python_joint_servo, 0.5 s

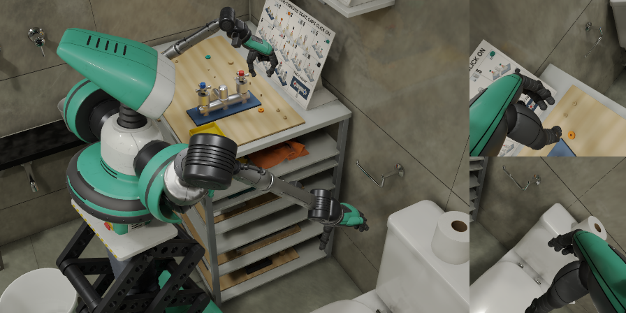R joints 24 147 -51 128 -2 12 124, 361 -468 933, 0 0 -100, 100 0 0, 96, tips 15 -12 123, 21 106 124, 4 106 125, -13 107 122, -28 104 102. L joints 85 33 -47 89 67 -87 10, 605 112 1046, 0 0 -100, -83 56 0, 34, tips 15 -21 124, 24 -71 126, 6 -70 125, -10 -40 66, -22 -39 60. Torso joints 202. Base. Camera -407 -1041 2045, 45 59 -67, 77 -63 -4
right.servo_j([0.415, 2.563, -0.889, 2.229, -0.035, 0.218, 2.162])
right.gripper.move(0.096)
right.move_thumb(0.015, -0.012, 0.123)
right.move_index(0.021, 0.106, 0.124)
right.move_middle(0.004, 0.106, 0.125)
right.move_ring(-0.013, 0.107, 0.122)
right.move_little(-0.028, 0.104, 0.102)
left.servo_j([1.477, 0.580, -0.813, 1.555, 1.164, -1.519, 0.166])
left.gripper.move(0.034)
left.move_thumb(0.015, -0.021, 0.124)
left.move_index(0.024, -0.071, 0.126)
left.move_middle(0.006, -0.070, 0.125)
left.move_ring(-0.010, -0.040, 0.066)
left.move_little(-0.022, -0.039, 0.060)
torso.move(0.202)
base.move(0.000, 0.000, 0.000)

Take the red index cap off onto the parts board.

right.servo_j([0.410, 2.559, -0.888, 2.229, -0.036, 0.214, 2.162])
left.servo_j([1.452, 0.663, -0.728, 1.345, 1.444, -1.549, -0.443])
left.gripper.move(0.026)
left.move_thumb(0.015, -0.026, 0.124)
left.move_index(0.024, -0.068, 0.125)
left.move_middle(0.006, -0.068, 0.125)
left.move_little(-0.021, -0.039, 0.060)
torso.move(0.203)
